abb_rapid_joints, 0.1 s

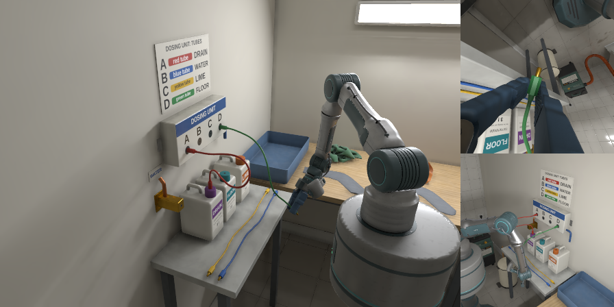R joints 54 63 107 54 46 -140, 388 -250 847, 29 58 -76, -64 71 30, 15. Torso joints 327. Base. Camera 82 971 1712, 41 -81 -43, -90 -44 -1
MoveAbsJ [54.1,63.4,106.6,53.5,45.8,-140.3], vmax, fine, tool0;
g_MoveTo 14.8;
Set_torso [327.4];
Set_base [0.0,0.0,0.0];

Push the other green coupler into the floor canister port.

MoveAbsJ [47.9,56.2,111.2,52.9,36.9,-130.8], vmax, fine, tool0;
g_MoveTo 0.0;
